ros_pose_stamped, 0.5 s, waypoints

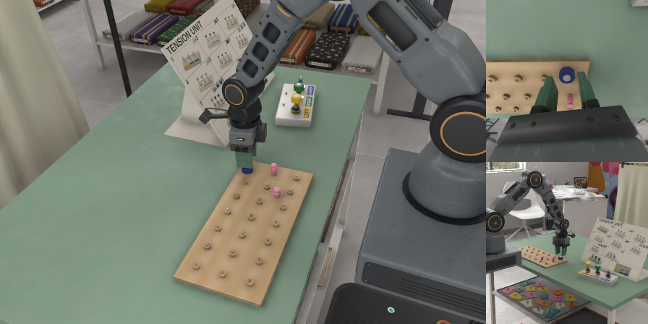R 493 -71 55, 0 1 -100, 20 -98 -1, 36. Base. Camera 153 664 701, 33 -70 -63, -92 -40 -4
pose: {position: {x: 0.4934, y: -0.0713, z: 0.0553}, orientation: {x: -0.995, y: -0.103, z: 0.000, w: 0.003}}
gripper: {position: 0.0361}
base: {forward: 0.0000, left: 0.0000, turn_left: 0.000}

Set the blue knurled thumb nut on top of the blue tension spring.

pose: {position: {x: 0.4925, y: -0.0709, z: 0.0284}, orientation: {x: -0.995, y: -0.101, z: -0.001, w: 0.003}}
base: {forward: 0.0001, left: 0.0000, turn_left: 0.000}
